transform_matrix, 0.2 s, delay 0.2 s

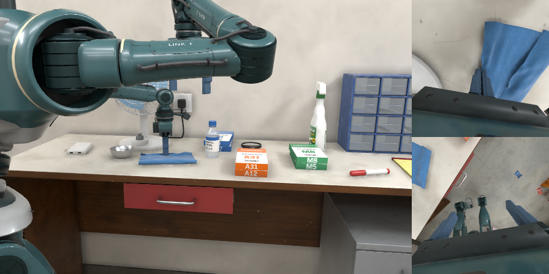R 379 -172 395, 0 0 -100, 0 -100 0, 110. L 594 181 119, 0 -1 -100, -61 -79 1, 2. Base. Camera -247 -827 469, 71 67 -22, 69 -72 1
right matrix: 1.000 0.000 0.001 0.379 0.000 -1.000 0.000 -0.172 0.001 0.000 -1.000 0.395; gripper: 0.110
left matrix: 0.793 -0.609 -0.003 0.594 -0.609 -0.793 -0.012 0.181 0.005 0.011 -1.000 0.119; gripper: 0.002
base: 0.000 0.000 0.000

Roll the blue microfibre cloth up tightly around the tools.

right matrix: 1.000 0.000 0.000 0.380 0.000 -1.000 -0.001 -0.172 0.000 0.001 -1.000 0.395
left matrix: 0.793 -0.609 0.019 0.591 -0.609 -0.793 0.022 0.177 0.002 -0.029 -1.000 0.146; gripper: 0.003
